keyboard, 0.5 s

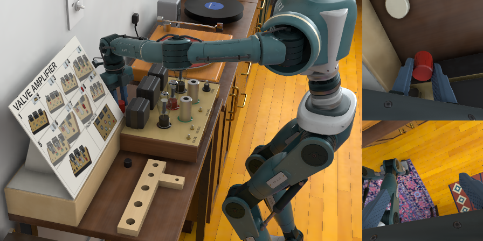R 412 777 2104, 0 100 0, 41 0 91, 110. L -162 1000 1596, 13 99 -11, 67 0 74, 29. Base. Camera 1848, 2 55 83, 100 -4 0

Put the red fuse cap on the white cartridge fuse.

L> d34 r103 w6 q4 x29
